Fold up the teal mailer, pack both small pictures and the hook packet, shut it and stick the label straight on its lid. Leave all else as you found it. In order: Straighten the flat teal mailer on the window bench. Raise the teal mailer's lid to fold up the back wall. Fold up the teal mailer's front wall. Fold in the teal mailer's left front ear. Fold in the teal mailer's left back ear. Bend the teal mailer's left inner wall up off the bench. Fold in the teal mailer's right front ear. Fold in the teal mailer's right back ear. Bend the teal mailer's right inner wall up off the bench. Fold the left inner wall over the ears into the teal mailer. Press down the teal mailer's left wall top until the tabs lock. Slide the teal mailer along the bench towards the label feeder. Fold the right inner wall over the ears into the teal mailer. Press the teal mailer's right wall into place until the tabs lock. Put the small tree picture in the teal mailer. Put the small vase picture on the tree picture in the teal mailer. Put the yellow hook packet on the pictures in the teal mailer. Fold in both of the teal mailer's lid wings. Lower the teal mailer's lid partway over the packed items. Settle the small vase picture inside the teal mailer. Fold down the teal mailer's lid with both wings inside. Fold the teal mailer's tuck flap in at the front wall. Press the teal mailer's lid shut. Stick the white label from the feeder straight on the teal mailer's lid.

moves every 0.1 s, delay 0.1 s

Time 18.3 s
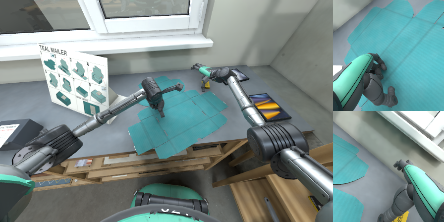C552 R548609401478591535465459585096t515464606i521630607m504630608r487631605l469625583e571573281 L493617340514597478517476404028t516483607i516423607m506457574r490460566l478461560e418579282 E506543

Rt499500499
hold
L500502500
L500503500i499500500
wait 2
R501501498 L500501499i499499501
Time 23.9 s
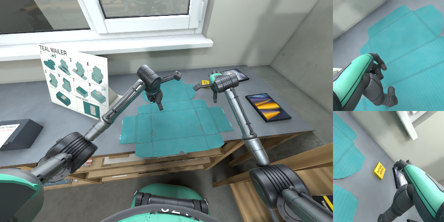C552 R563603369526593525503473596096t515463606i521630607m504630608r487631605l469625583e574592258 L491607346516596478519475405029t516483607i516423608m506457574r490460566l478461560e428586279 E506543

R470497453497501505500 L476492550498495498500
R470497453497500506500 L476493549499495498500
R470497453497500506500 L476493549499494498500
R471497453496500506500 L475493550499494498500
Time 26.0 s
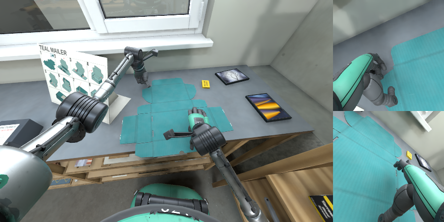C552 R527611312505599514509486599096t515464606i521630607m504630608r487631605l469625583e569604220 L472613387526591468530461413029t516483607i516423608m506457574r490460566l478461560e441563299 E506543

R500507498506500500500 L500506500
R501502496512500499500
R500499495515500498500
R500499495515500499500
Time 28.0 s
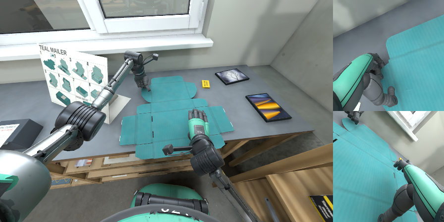C552 R527611311507594534508465593096t516464606i521630607m504630608r487631605l469625583e575601210 L472615381527590466530459414029t516483607i516421608m506456574r490460566l478461560e438569296 E506543

R500489500t499500500
R498492499
R488496493501500500500 L500500500
R477497486502500500500 Li500501499m500500501
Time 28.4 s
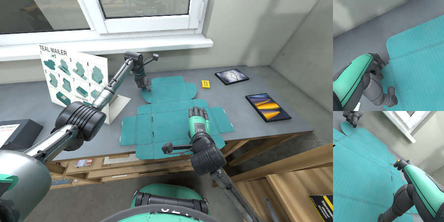C552 R526607311507593535508465593096t516464607i521630607m504630608r487631605l469625583e575602212 L472615381527590466530459414029t516483607i516423608m506456574r490460566l478461560e438569296 E506543

R470498482503500500500
R469497482
R469498482502500500500
R471499482502500500500 Li500501500
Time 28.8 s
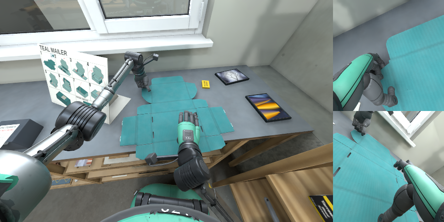C552 R514606304507592538508461592096t515464607i521630607m504630608r487631605l469625583e568603209 L472615381527590466530459414028t516483607i516423607m506457574r490460566l478461560e438569296 E506543

R476506484 Li499501500
R482514487501500500500
R490524490e506498495
R497529493
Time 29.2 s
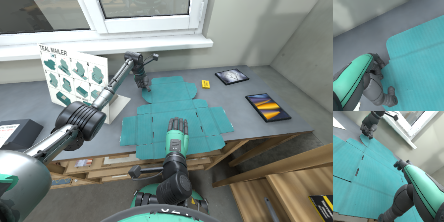C552 R505610298507591540508459591096t515464607i521630607m504630608r487631605l469625583e563603206 L472615381527590466530459414028t516483607i516423608m506457574r490460566l478461560e438568296 E506543

R501521496
hold
Lm501500501
hold
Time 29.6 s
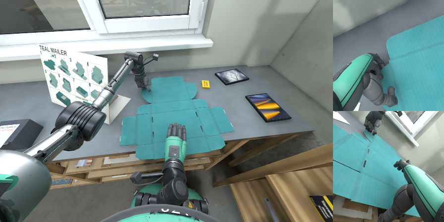C552 R505617297507591540508459591096t515464607i521630607m504630608r487631605l469625583e567602204 L472615381527590466530459414028t516483607i516423608m506457574r490460566l478461560e438569296 E506543

R500501500
R501506499
R502512497500499500500
R502515495
R502516495 Lm499500500
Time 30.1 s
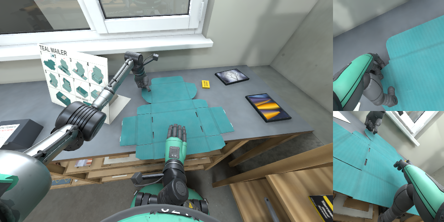C552 R505619296507591540508459591096t515464607i521630607m504630608r487631605l469625583e568602204 L472615381527590466530459414028t516483607i516423608m507457575r490460566l478461560e438569296 E506543

R501514497
R501512499
R500510500 Lm500499499
R500510500 Li500500499
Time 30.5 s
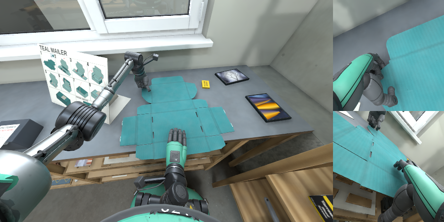C552 R506625295507591540508459591096t515464607i521630607m504630608r487631605l469625583e570601203 L472615381527590466530459414028t516483607i516423608m506457575r490460566l478461560e438569296 E506543

hold
hold
hold
R500502500 L500498496m500501500
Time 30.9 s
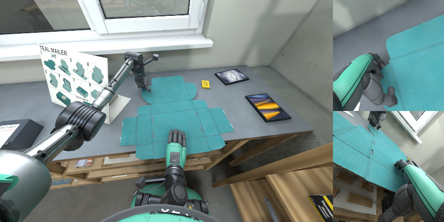C552 R506627295507591541508458591096t515464607i521631606m504632607r487631605l469625583e570601203 L472615381527590466530459414029t516483607i516423607m506456574r490460566l478461560e438569296 E506543

L501496492
Ri500498502m501497502 L502496489501499501500
Rm501497502 L503494489503499501500
Ri501497502 L502486490508500503500i500503499
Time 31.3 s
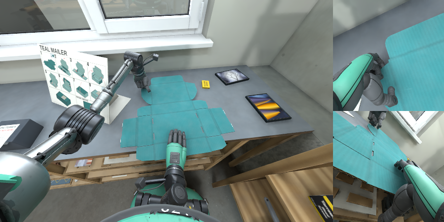C552 R506627295507591542508458590096t515464607i521631606m503632607r487631605l469625583e570601202 L473614378526591467531460414030t516483607i516421607m506456574r490460566l478461560e436571294 E506543

Rt500500499 L501476491513501504500
R500502500m501497502 L501468486515504504500i500504499e476511486
L501463481513507502500i500505499e474508487
Rm502497503 L501461477510511500500
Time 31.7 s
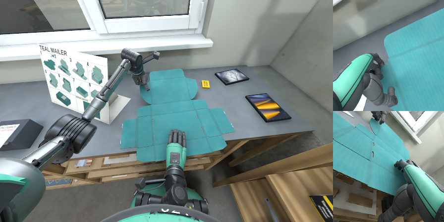C552 R506627295507591542508458590096t515463605i521630606m504631607r487631605l469625583e570601202 L472604374521596483529478407030t516483607i516420607m506456574r490460566l478461560e429575289 E506543

Ri501497502 L501461474508515498500i500506499
Rt500500501 L501464472506517498500m499501501
L501468470504518497500m499500501
L501473467501519497500i501507499
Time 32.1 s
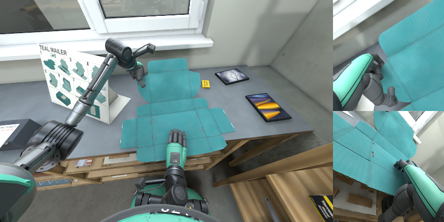C552 R506627295507590542508457590096t515463606i521630607m504631608r487631605l469625583e571601202 L472588364520598491510488401029t516483607i516420608m506457574r490460566l478461560e419577285 E506543

L501476464500520497500i501508499m500499501
Rm501496502 L501479462499520497500
L501482461498520497500i501509498
L501488462498519498500
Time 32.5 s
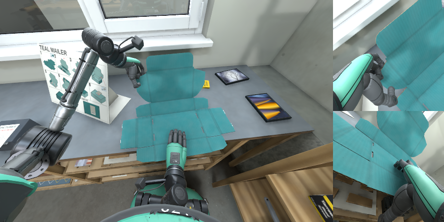C552 R506627295507590542508457590096t515463606i521630607m504631608r487631605l469625583e570601202 L472578350521597487483490402028t516483607i516423608m506457574r490460566l478461560e412577280 E506543

L501493463498519499500
L501496464498520499500m501499502
Rt501500500i500498502 L500498464499520498500i500502500
L501503467499519498500
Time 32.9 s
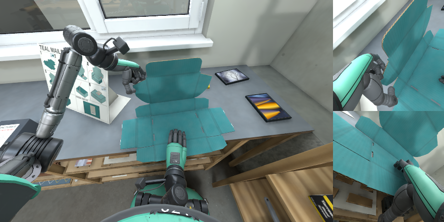C552 R506627295507590542508458590096t515463606i521630607m504630608r487631605l469625583e570601202 L472574335518596480457489410026t516483607i517427606m506457575r490460566l478461560e408578276 E506543

L501508469500519499500i500500501
L501512471501519499500i499499501
Rt501501499i500497502 L500514473501519498500i499498501m500500499
L500518478501518498500i499498501
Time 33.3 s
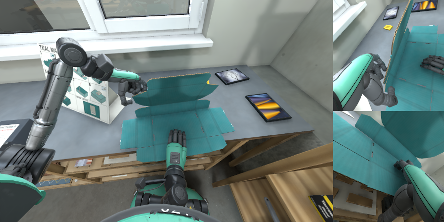C552 R506627295507590542508458590096t515463606i521630607m504630608r487631605l469625583e570601202 L472577322514596477435492424027t516483607i516426607m507456576r490460566l478461560e403580269 E506543

Rt500501500 L500523482501516498500i499498500
L500527484501515498500i499498500
L500527485501514498500
Rm500497502 L500528488501513498500
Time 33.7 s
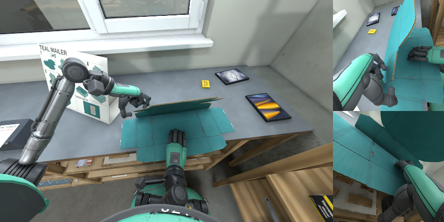C552 R506627295507590542508458590096t515464606i521630607m504630608r487631605l469625583e570601202 L472587314512596476419495441029t516483607i516423607m507456575r490460566l478461560e401583260 E506543

L500530492501512499500
L500531494501510499500
L500527496501508498500i499499501
L499507506501502498500
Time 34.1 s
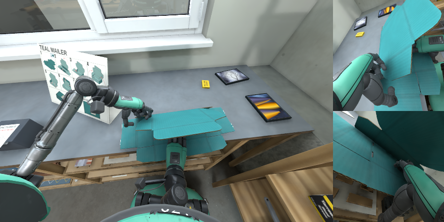C552 R506627295507591542507458590096t515464606i521630607m504631608r487631605l469625583e570601203 L472598311510597476411498455029t516483607i516423607m507456575r490460566l478461560e400585253 E506543

Rt500500501 L497486518500496499500
Ri500497502 L496475527500492500500
Rt499499500 L495475529500491500500
L493478529500490500500
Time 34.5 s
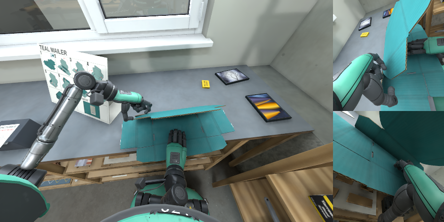C552 R506627295507591542507458590096t515464606i521630607m504631608r487631605l469625583e570601202 L471594318513597477413500450029t516483607i516422608m507456575r490460566l478461560e401585256 E506543

L490480529500488500500
L484484526501486500500i500501499
Rt499500500 L478487519502484501500
Rm501496503 L472491505503483501500
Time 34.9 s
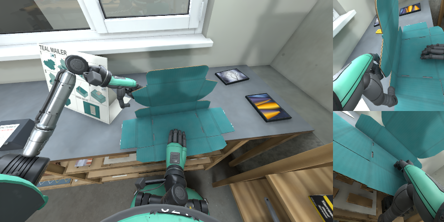C552 R506627295507591542507458590096t514463606i521630607m504631608r487631605l469625583e570601202 L466586329517597480424500435029t516483607i516422608m507456575r490460566l478461560e401582263 E506543

R500500500 L469494491505484501500e484501469
R500485500 L467498483504490501500e485502463
R500471500t502500500 L469502483502495501500e489502467
R500475501i500501499m500500499 L480502489
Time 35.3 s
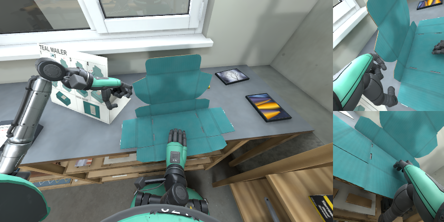C552 R506623295507591541508458591096t513463606i521627609m505627610r487631605l469625583e570601202 L454584326518598489437503422029t516483607i516422607m507456575r490460566l478461560e396582253 E506543

R500490500i500502498m499503498
Rm499503498
Ri500501499
Ri500501500m500501499 L500500500
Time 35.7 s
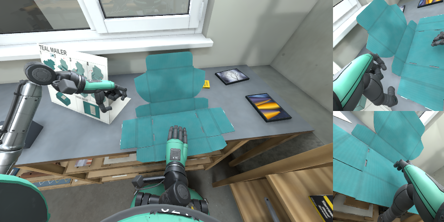C552 R506619295507591540508459591096t515463606i521629607m504630609r487631605l469625583e568601202 L450585324518598489438503422029t516483607i516423607m507456575r490460566l478461560e394582247 E506543

R500499500 B499500501
B491501507
B477503517
B460504529
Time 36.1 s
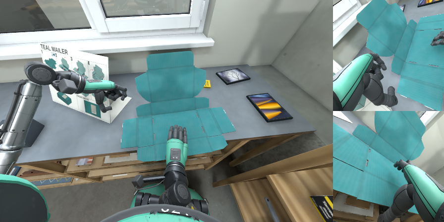C552 R506619294507592540508460591096t515463606i521630607m504630608r487631605l469625583e568601202 L450585324518598488438502422029t516483607i516423607m507456575r490460566l478461560e394581248 E506543

B448504538
R499498495 B443504542
L500498497501500500500 B446505540
B455504534
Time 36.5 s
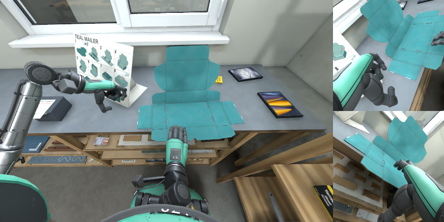C552 R506618295507591540507459591096t515463606i521630607m504630608r487631605l469625583e569601205 L450584324518598489438503422029t516483607i516423607m507456575r490460566l478461560e396582253 E506543

B468503524
B485501512
hold
hold
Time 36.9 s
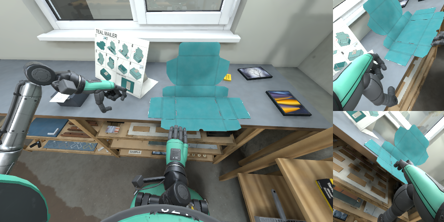C552 R506618296507591541508459591096t515463606i521630607m504630608r487631605l469625583e569601204 L450584325518598490438504422029t516483607i516423607m507456575r490460566l478461560e394582249 E506543

hold
hold
hold
hold
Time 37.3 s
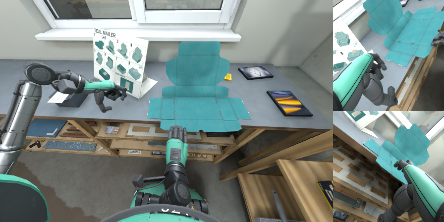C552 R506619295507591540508459591096t515463606i521630607m504630608r487631605l469625583e569601203 L450584324518598489437503422029t516483607i516423607m507456575r490460566l478461560e394582248 E506543

L501501501
hold
hold
hold
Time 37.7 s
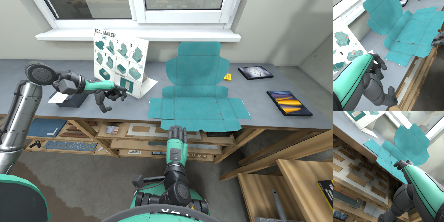C552 R506619295507591540508459591096t515463606i521630607m504630608r487631605l469625583e568601202 L450585324518598489437503422029t516483607i516423607m507456575r490460566l478461560e394582247 E506543

E493498
E473490
E446481
E430475
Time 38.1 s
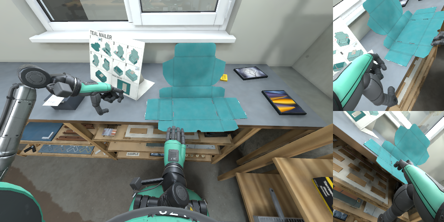C551 R503619295505591541503459591096t515463606i521630607m504630608r487631605l469625583e570601206 L446585321518598490441503419029t516483607i516423607m507456575r490460566l478461560e393582242 E503542

E436477
hold
hold
hold
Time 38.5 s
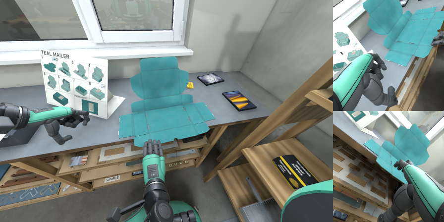C546 R487621292495591541481459589096t515463606i521630607m504630608r487631605l469625583e574603222 L426587304520598495462503407029t516483607i516423607m507456575r490460566l478461560e394584215 E489537

hold
hold
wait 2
R504489512498493498500t500505505i500494505m500495505r500495504l501496505 L514503501502501501500
R507479524496486495500t500511509i500488509m500489509r500489509l502492509 L529507502504502501500
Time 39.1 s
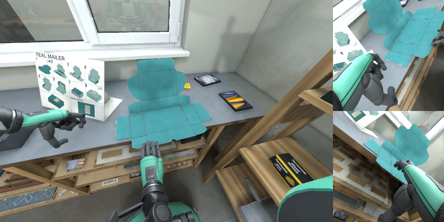C545 R487621292495591540479460589096t515463606i521630607m504630608r487631605l469625583e574603223 L425587304520598495464503407029t516483607i516423607m507456575r490460566l478461560e394584213 E488536

R510474531495483494500t500512509i500487510m500488510r500488510l502491509 L537510503505503501500
R509476530495483494500t500510507i500488509m500488509r500488509l502491508 L537510504505503502500
R509480529495482494500t500507504i500489508m500488508r500488508l501491508 L536510503505502502500
R508485528495482494500i500490506m500489507r500489506l500491507e512495543 L536509503506502501500
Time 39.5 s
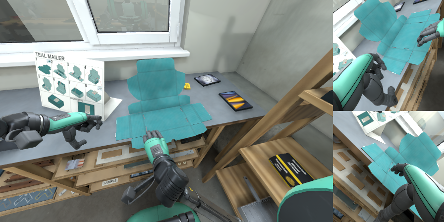C546 R490611304494594532456469584096t515476617i521615619m504616620r487616616l472614595e576604234 L439591305518598501460508409029t516483607i516423607m507456575r490460566l478461560e396587214 E488536

R508489529495482495500t500504502i500492504m500494503r500494503l500494504 L536509503506503501500
R508492529495483495500t500504503m500496502r500496502l500496503 L537509503506503501500
R508492529495483495500t500507504m500498500l500498502 L537509503505502501500
R508492529495482494500t500501500i500497501m500497501 L536509503505502501500
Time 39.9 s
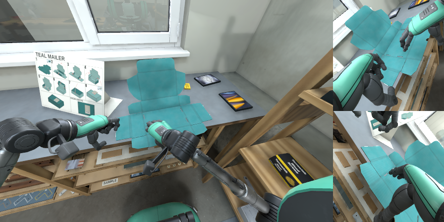C546 R493607316496597524434479572096t515482620i521606624m504607625r487607621l472607601e581601251 L454594306516598508456515411029t516483607i516423607m507456575r490460566l478461560e400590215 E488536

R508492529495482494500t500512502i500492502m500495500 L536509502505503502500e517512506
R508493529494483494500t500503502i500501500m500501500 L536510502506503502500e519513506
R508492528494483495500t500507502i500499500m500499500 L536509503506503501500
R508492528495483495500t500497501i500505499m500503500 L536510503505502501500
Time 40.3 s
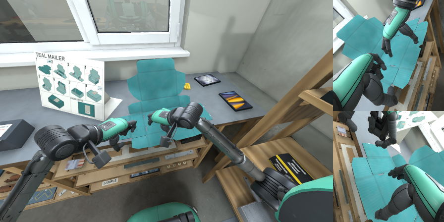C546 R497603327500599516417491554096t515489623i521603625m504605625r488607622l472605602e583595266 L469598308514598515453520414029t516483607i516423607m507456575r490460566l478461560e407595218 E488536

R508492529495482495500 L536509503505502501500
R507493527495483495500 L534509502505502501500
R505494517497489497500 L522505501504502501500
L508502500
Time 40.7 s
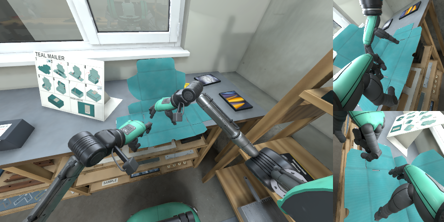C546 R500600338504599510406500533096t515487623i521605624m504606625r487607622l472605602e581588279 L483602309513597521450525417029t516483607i516423607m507456575r490460566l478461560e415599221 E488536

hold
R499500499
hold
hold
Re494505497
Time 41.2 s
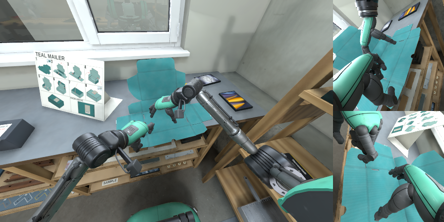C546 R500600339504599510405501532096t515487623i521605624m504606625r487607622l472605602e581587281 L484602309513597522449526418029t516483607i516423607m507456575r490460566l478461560e416600221 E488536

Re483513492
Re474519487
Re469519486
Re468517486
